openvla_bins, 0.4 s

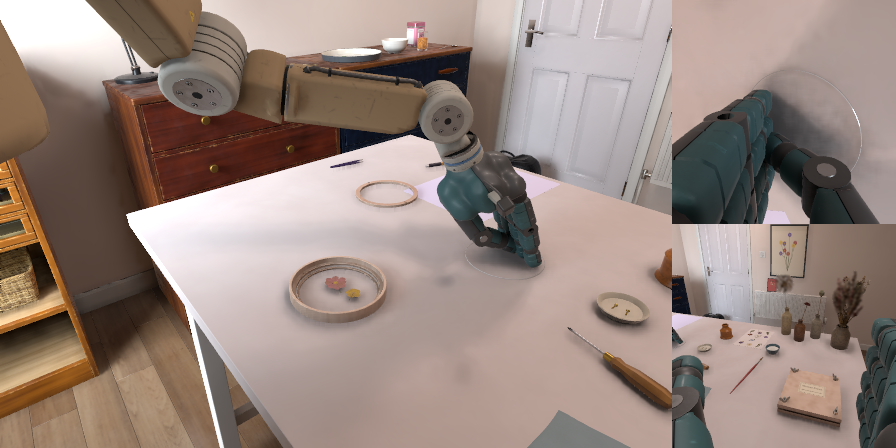R 324 169 -72, 63 -32 71, 78 25 -58, 156, tips 0 -96 181, 43 93 184, 14 93 184, -14 93 184, -43 93 184. L 283 32 757, 50 72 48, -85 52 11, 0, tips 0 -12 180, 43 -22 197, 14 -23 197, -14 -23 197, -43 -22 197. Camera 422, -4 -88 -47

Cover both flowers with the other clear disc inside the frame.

128 128 128 128 128 128 255 128 128 128 128 128 128 128 128 128 128 128 128 128 128 128 98 150 89 129 143 135 0 128 128 128 128 131 126 128 128 128 128 128 128 128 131 126
